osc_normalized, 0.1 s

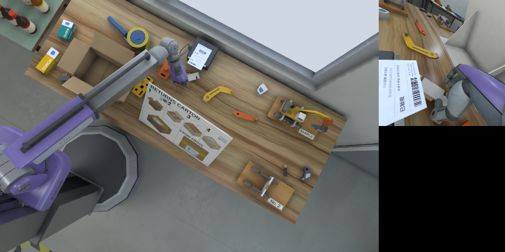R 721 -352 19, 13 -8 -99, -74 -67 -4, 22, tips 16 20 106, 17 76 105, 6 36 86, -8 31 78, -18 32 70. Base. Camera 380 -542 1416, 9 4 -99, 46 -89 1

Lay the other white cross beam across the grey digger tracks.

[-0.001, -0.003, -0.006, -0.006, 0.014, 0.000, 0.52, 0.000, 0.000, 0.000, 0.000, 0.000, 0.000, 0.000, 0.000, 0.000, 0.000, 0.000, 0.000, 0.000, 0.000, 0.000, 0.000, 0.000, 0.000]
